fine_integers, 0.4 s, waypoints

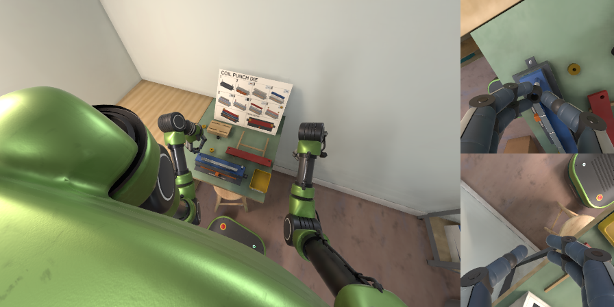R 591 -83 126, 0 0 -100, -87 50 0, 24, tips 0 -21 145, 12 20 147, -12 20 147. L 365 381 128, -6 -2 -100, 94 -35 -5, 9, tips 0 13 145, 12 -14 146, -12 -12 147. Base. Head 30 60. Camera 91 34 790, 43 25 -87, 50 -87 0
59097,-8253,12569,15748,-27160,-3,2416,0,-2123,14526,1151,2019,14693,-1152,1986,14684,36460,38080,12815,-25651,-17865,990,879,0,1284,14500,1151,-1409,14641,-1152,-1201,14663,0,0,0,5240,10478

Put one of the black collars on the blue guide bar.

59086,-8266,12568,15746,-27155,-12,2492,0,-2194,14518,1152,2097,14686,-1152,1996,14679,36421,37884,11952,-25650,-17866,991,0,0,446,14186,1151,-697,14387,-1151,-506,14418,-6,-2,-4,5237,10478
